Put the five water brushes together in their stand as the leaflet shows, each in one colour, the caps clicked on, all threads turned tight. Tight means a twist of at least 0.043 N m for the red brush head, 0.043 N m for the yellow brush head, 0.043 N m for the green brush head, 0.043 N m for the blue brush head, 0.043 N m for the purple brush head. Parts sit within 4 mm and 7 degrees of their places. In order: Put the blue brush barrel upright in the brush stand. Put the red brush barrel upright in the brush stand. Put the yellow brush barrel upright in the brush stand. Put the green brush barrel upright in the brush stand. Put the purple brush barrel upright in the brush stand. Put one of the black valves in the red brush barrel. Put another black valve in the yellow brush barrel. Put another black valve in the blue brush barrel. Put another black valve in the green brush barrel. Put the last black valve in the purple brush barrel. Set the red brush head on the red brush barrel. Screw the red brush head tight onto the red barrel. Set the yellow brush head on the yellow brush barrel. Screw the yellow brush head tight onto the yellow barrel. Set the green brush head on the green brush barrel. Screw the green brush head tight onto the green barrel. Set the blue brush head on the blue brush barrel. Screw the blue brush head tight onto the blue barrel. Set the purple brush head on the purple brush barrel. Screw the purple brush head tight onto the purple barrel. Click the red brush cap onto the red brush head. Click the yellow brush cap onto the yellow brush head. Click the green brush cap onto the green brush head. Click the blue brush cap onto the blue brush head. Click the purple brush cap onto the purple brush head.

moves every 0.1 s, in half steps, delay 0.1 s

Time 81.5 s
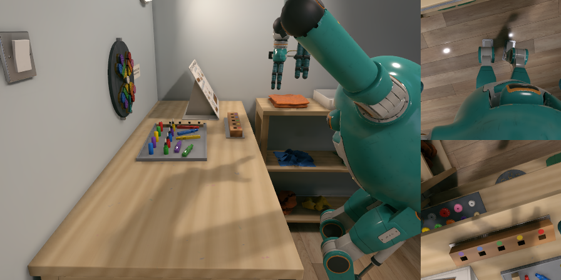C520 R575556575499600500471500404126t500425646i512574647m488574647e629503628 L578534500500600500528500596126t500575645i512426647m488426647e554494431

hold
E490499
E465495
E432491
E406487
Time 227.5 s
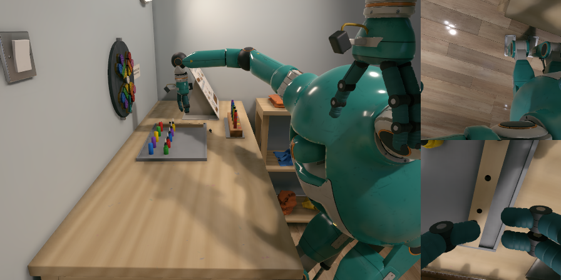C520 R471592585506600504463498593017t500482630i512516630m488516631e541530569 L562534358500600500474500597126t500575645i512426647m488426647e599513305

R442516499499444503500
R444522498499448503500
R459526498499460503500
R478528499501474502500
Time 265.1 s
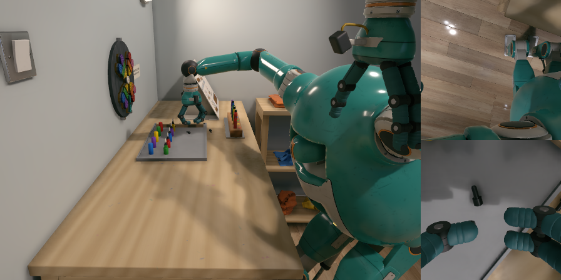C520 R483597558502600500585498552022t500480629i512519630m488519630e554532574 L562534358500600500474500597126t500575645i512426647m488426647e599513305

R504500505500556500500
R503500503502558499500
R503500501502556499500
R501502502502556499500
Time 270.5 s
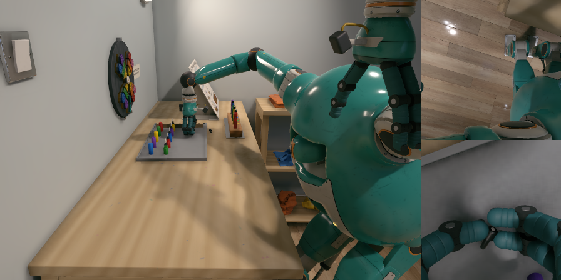C520 R480609557500600501476501403002t500489630i512505630m488510631e551531573 L562534358500600500474500597126t500575645i512426647m488426647e599513305

Ri500499499
Rt500504498i500498499
Rm500496499
Rt500503499
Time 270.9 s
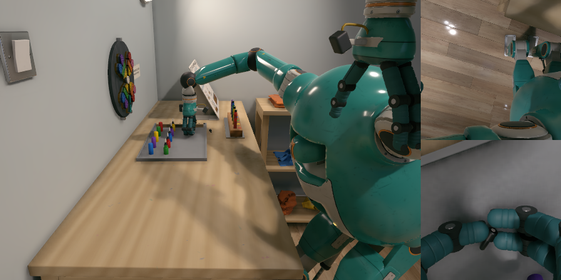C520 R480609557500600501476501403001t500490628i512505629m488509630e551531573 L562534358500600500474500597126t500575645i512426647m488426647e599513305

Ri500499500
Rm500496498
hold
hold
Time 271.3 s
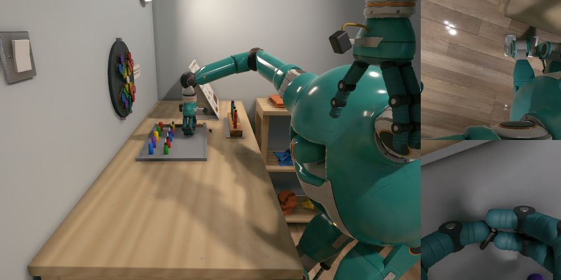C520 R480609557500600501476501403000t500490629i512504629m488509630e551531573 L562534358500600500474500597126t500575645i512426647m488426647e599513305

hold
R500502500
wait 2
R500492500
R501478502497502499500
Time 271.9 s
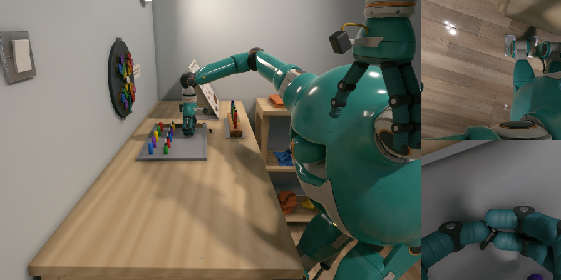C520 R480609557500600501476501403000t500490629i512504629m488509630e551531573 L562534358500600500474500597126t500575645i512426647m488426647e599513305

R505462502494516494500
R511452507487532488500
R517450513481542483500
R525452517479548482500
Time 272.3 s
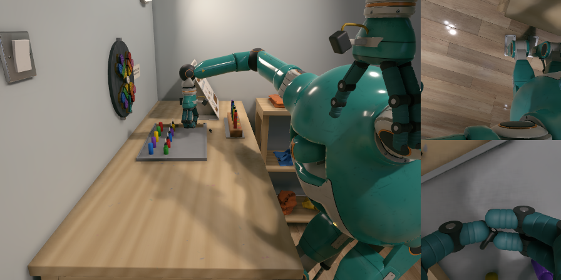C520 R482600558506600493461496408000t500490629i512504629m488509630e552532573 L562534358500600500474500597126t500575645i512426647m488426647e599513305

R529458517478550485500
R532462518478550485500
R532464518476548487500
R532466518475548490500
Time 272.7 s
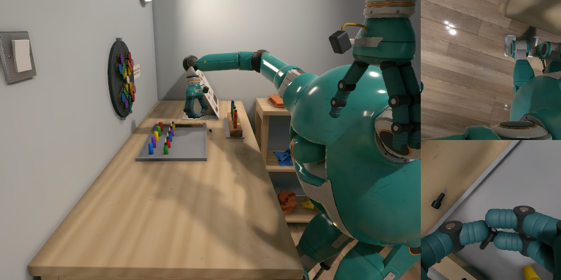C520 R489591561511596473430488430000t500490629i512504629m488509630e556533575 L562534358500600500474500597126t500575645i512426647m488426647e599513305

R532466518473548490500e543506508
R529466517472548493500
R529466517473548497500
R529466517472548499500
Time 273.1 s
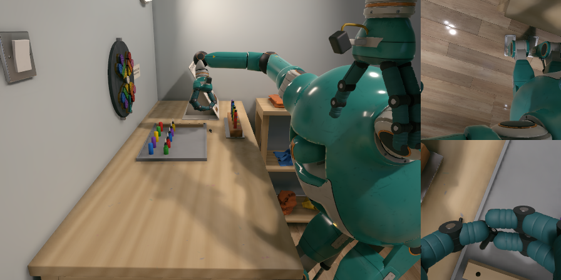C520 R495583565502587451409481463000t500490629i512504629m488509630e565535577 L562534358500600500474500597126t500575645i512426647m488426647e599513305

R529468515471548502500
R526466514472548506500
R528466513474548509500
R529466515474548511500
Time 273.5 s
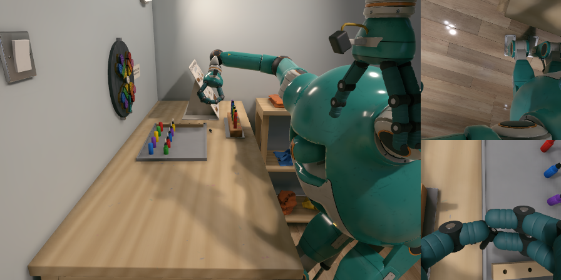C520 R501576568479575438403475501000t500490629i512504629m488509630e580540577 L562534358500600500474500597126t500575645i512426647m488426647e599513305

R531466515475548513500
R531468515476548515500e597492474
R531468515477548519500e601474467
R533466516480548522500i500499500m500495498e600476458
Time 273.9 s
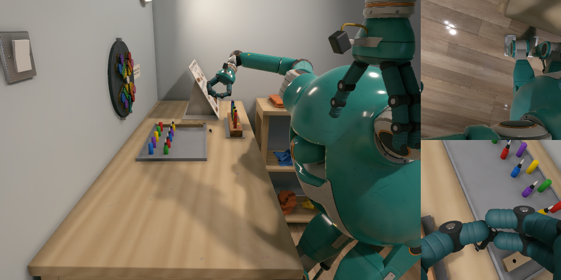C520 R507568571449560438414469540000t500490629i512504629m488509630e600542574 L562534358500600500474500597126t500575645i512426647m488426647e599514305

R538470516483548525500e601492450
R540476518486546526500e598506442
R543482519489546529500e596524434
R546490522494548530500e591542428
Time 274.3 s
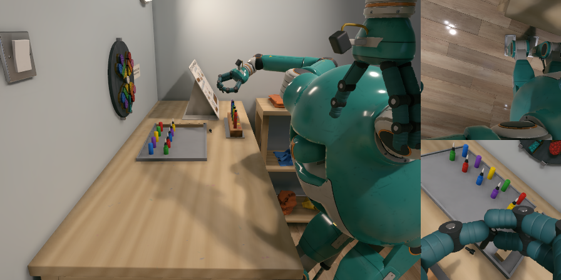C520 R514562575421541455440462571000t500490629i512503629m488509630e621540563 L562534358500600500474500597126t500575645i512426647m488426647e599513305

R551502524495548529500
R551516524500544530500
R542532523504542528500e557568421
R531540521507538525500e537568432
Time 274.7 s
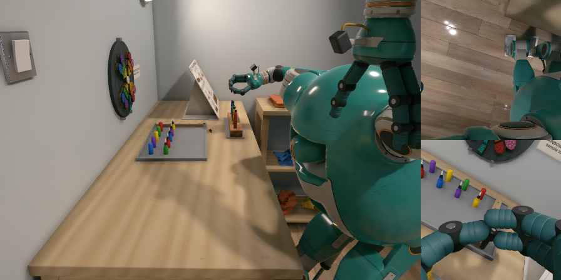C520 R525563581403521486478454586000t500490629i512503629m488509630e639551546 L562534358500600500475500597126t500575645i512426647m488426647e600513305

R511536513506526517500e519554457
R495528504505514509500e503530484
R492516501e501506497
R496506501500502500500
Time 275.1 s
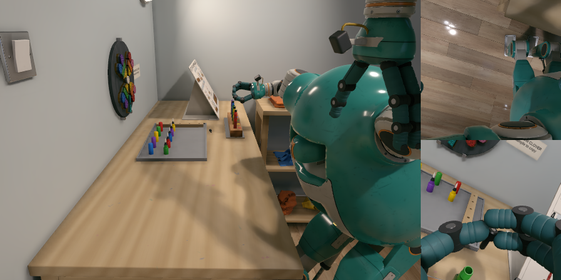C520 R526570584401510503497449586000t500490629i512503629m488509630e644562537 L562534358500600500474500597126t500575645i512426647m488426647e600513305

hold
R500500500m500494497
R502502499501500502500
R506512498503500508500
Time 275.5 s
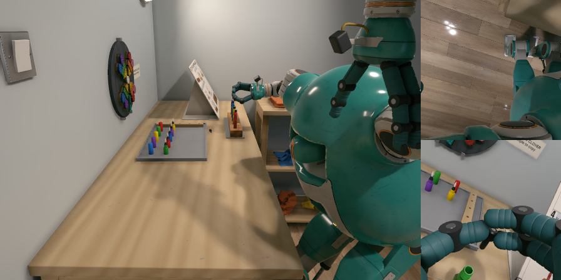C520 R526570584401510504498449586000t500490629i512503629m488509630e644562537 L562534358500600500475500597126t500575645i512426647m488426647e599513305

R510524499504500511500
R509526501
R504522501
R502512499
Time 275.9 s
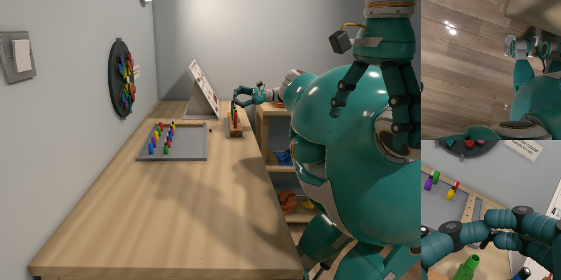C520 R528574584400505504501447585000t500490629i512503629m488509630e643570533 L562534358500600500474500597126t500575645i512426647m488426647e599513305

hold
hold
R500502500501500502500
R498506501
R499510503
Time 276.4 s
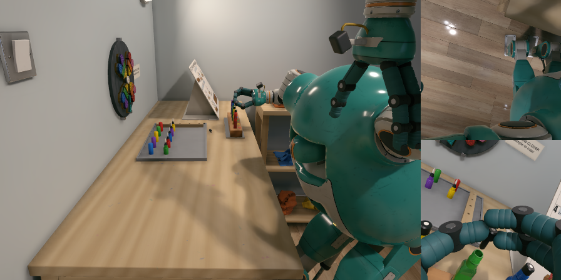C520 R528575584400504504501447585000t500490629i512503629m488509630e643572533 L562534358500600500474500597126t500575645i512426647m488426647e599513305

R499510503
R498510501
R496508501
R496506501
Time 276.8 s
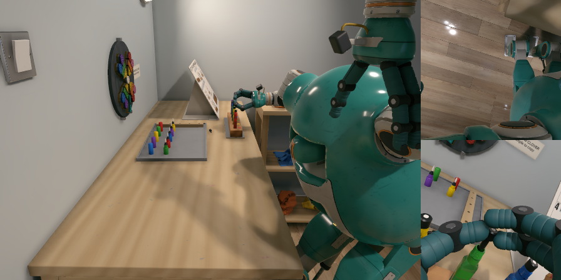C520 R528577584400504504501447585000t500490629i512503629m488509630e643573533 L562534358500600500474500597126t500575645i512426647m488426647e599513305

R496504501
R496504501
R497502503
R499502503
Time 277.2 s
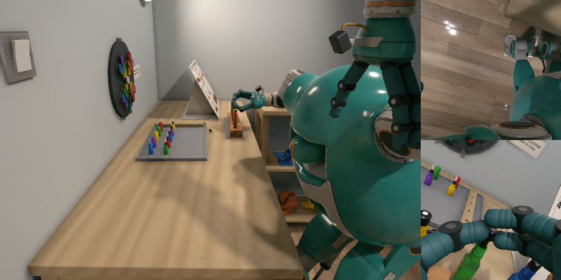C520 R527579584400504504501447585000t500490629i512503629m488509630e642574533 L562534358500600500474500597126t500575645i512426647m488426647e599513305

R500502500
hold
hold
R500502500
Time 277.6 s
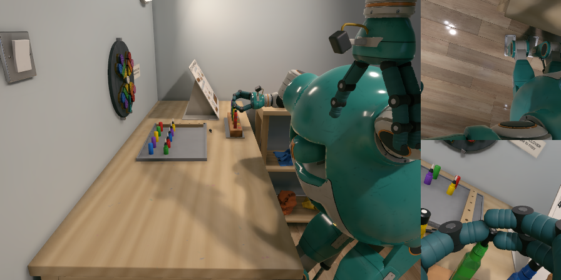C520 R527579584400504504501447585000t500490629i512503629m488509630e642574534 L562534358500600500474500597126t500575645i512426647m488426647e599513305

R500506500
R500508500
R500510500
R500512500
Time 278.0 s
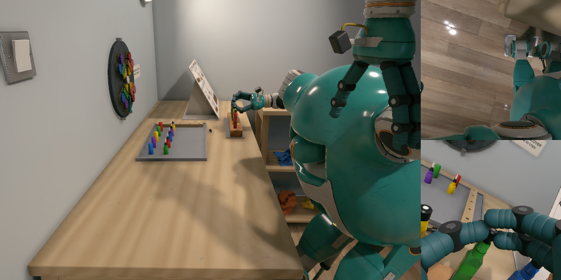C520 R527580584400504504501447585000t500490629i512503629m488509630e642575533 L562534358500600500474500597126t500575645i512426647m488426647e599513305

R500512500
R500500500
hold
hold
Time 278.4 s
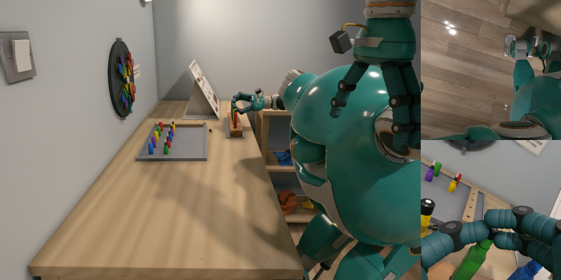C520 R527581584400504504501447585000t500490629i512503629m488509630e641576533 L562534358500600500474500597126t500575645i512426647m488426647e599513305

hold
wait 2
Rt500503499m500494496
Rt500501500m500497498
Rt500499500m500500501
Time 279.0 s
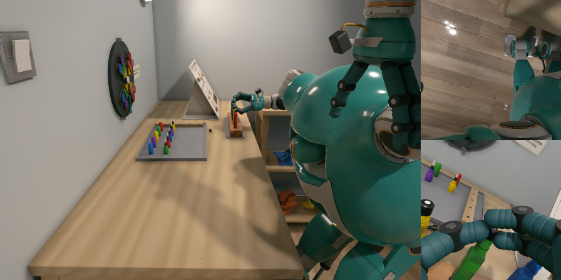C520 R527581585400504504501447585000t500490629i512503629m488509630e642576533 L562534358500600500474500597126t500575645i512426647m488426647e599513305

Rt500498500i500502500m500502500
Rt500497500i500503500m500503500
Rt500496500i500505500m500504500
Rt500494500i500511501m500507500
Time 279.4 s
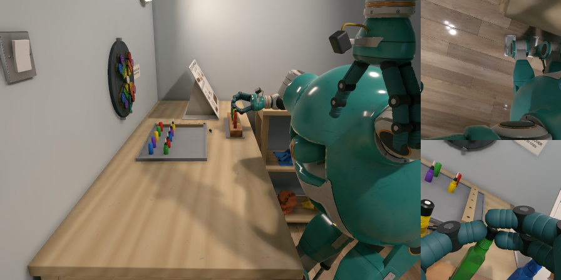C520 R527581584400504504501447585003t500487629i512504629m488511631e642576533 L562534358500600500474500597126t500575645i512426647m488426647e599513305

Rt500496500m500505500
Ri500507502
Ri500504501
hold
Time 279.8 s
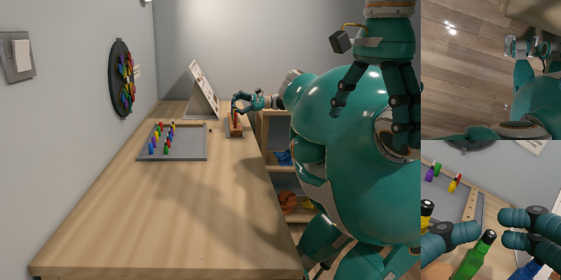C520 R527581584400504504501447585016t500482629i512514630m488516631e642576533 L562534358500600500474500597126t500575645i512426647m488426647e599513305

R504496501
R513492500
R525488498
R534486499
